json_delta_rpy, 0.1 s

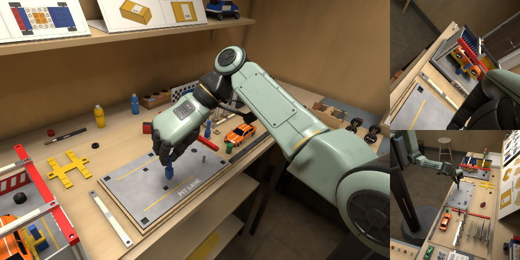R 353 -252 922, 21 -16 -96, 77 63 7, 0, tips 19 42 148, 22 66 150, 8 53 76, -14 51 67. Base. Camera 326 148 1292, -6 -82 -57, -100 2 8

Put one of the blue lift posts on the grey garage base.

{"arm": {"position": {"x": 0.9, "y": 2.0, "z": -5.7}}}
